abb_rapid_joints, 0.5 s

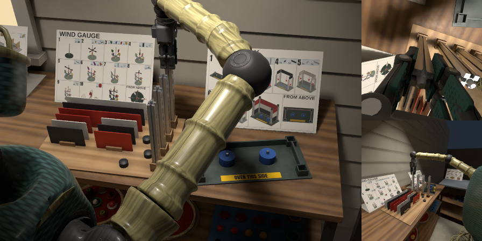R joints 116 16 77 75 115 91 -50, 828 46 290, 0 0 -100, -96 -27 0, 23. Torso joints 516. Base. Camera -322 -611 1040, 70 38 -61, 45 -89 -3
MoveAbsJ [115.7,16.3,76.7,75.0,115.0,91.2,-49.8], vmax, fine, tool0;
g_MoveTo 23.4;
Set_torso [515.8];
Set_base [0.0,0.0,0.0];

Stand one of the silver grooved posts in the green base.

MoveAbsJ [117.5,22.2,77.0,74.1,114.8,95.1,-58.8], vmax, fine, tool0;
g_MoveTo 0.0;
Set_base [0.1,0.0,0.0];
